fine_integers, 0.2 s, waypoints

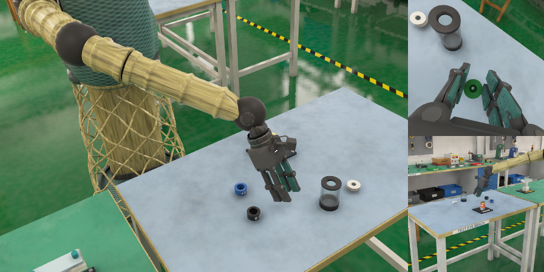R 916 364 68, 38 27 -88, 58 -81 0, 34. Base. Camera 1662 18 852, -79 16 -59, 26 96 -9
91590,36391,6844,-27772,-8877,-6901,3424,0,0,0

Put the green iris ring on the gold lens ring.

87459,38419,8774,-27516,-9476,-6786,2496,2,0,-1
